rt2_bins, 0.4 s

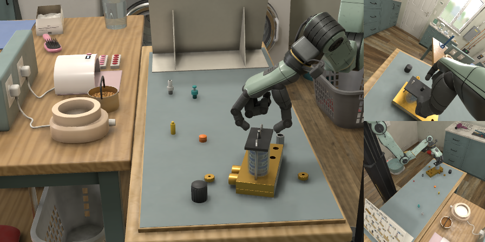R 518 301 166, 4 3 -100, 87 -48 2, 34, tips 20 20 137, 21 93 138, 8 54 77, -13 51 69. Base. Camera 1059 1447 808, -26 -86 -44, -95 31 -3

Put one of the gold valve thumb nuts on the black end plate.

0 108 136 136 126 124 184 177 128 127 127 128 128 128 128 128 134 128 127 133 128 128 128
